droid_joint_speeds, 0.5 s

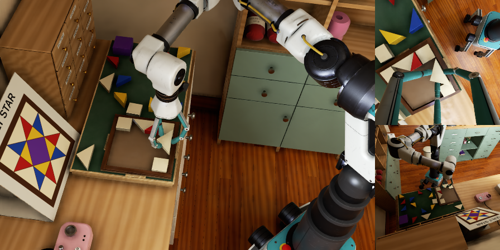R joints 51 97 -58 114 -90 79 124, 359 -451 82, 0 0 -100, 26 96 0, 33, tips 0 -23 199, 21 12 199, -19 11 199. Torso joints 309. Base. Camera 855 156 1165, -43 -44 -79, -77 63 6

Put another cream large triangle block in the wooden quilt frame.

[-0.03, -0.02, -0.04, -0.02, -0.03, -0.06, 0.01, 0.89, 0.000, 0.000, 0.000, 0.000, 0.000, 0.000, 0.000, 0.000, 0.000, 0.000, 0.000, 0.000, 0.000]
